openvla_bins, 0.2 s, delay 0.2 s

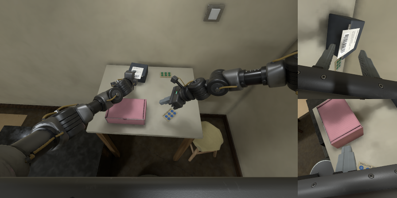R 68 16 744, -69 28 67, 31 -73 61, 0. L -94 -142 920, 18 -42 89, 10 -89 -44, 54. Base. Head 0 56. Camera 788, 0 -56 -83

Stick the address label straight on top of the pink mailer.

128 128 128 128 128 128 1 128 127 131 128 128 127 125 128 128 128 128 128
